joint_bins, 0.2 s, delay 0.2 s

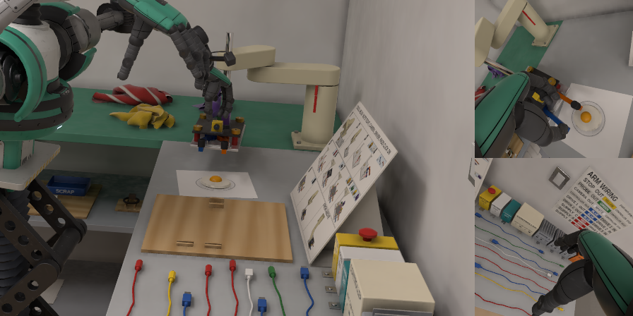R joints 11 98 37 94 97 -95 9, 393 -472 456, 0 0 -100, 100 0 0, 96, tips 15 -12 123, 21 106 124, 4 106 125, -13 107 122, -28 104 102. L joints 118 70 -111 128 -116 103 -67, 422 310 196, -1 0 -100, -51 -86 0, 41, tips 15 -19 124, 24 -75 126, 7 -75 125, -10 -40 66, -21 -39 60. Torso joints 295. Base. Camera 566 -1638 713, -4 95 -31, 99 7 8

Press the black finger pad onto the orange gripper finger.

128 128 128 128 128 128 128 255 128 128 128 128 128 128 128 128 128 128 128 128 128 128 128 124 127 123 123 123 120 128 110 128 128 128 128 128 128 128 128 128 128 128 128 128 128 128 128 128 128 128
